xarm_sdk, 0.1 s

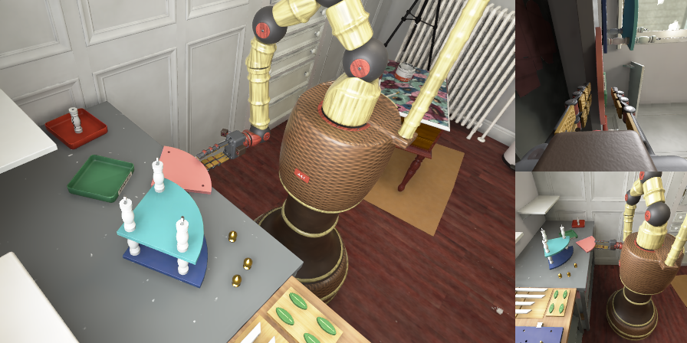R 387 -291 767, 100 -7 0, 0 0 100, 43. Base. Camera 997 371 1628, -59 -41 -70, -67 73 14
arm.set_servo_cartesian([387.0, -290.6, 766.9, 90.2, -0.2, 86.1])
arm.set_gripper_position(275)
base.move(0.0, 0.0, 0.0)

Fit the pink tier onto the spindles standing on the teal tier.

arm.set_servo_cartesian([401.0, -291.7, 767.1, 90.2, -0.2, 86.0])
base.move(0.1, 0.0, 0.0)
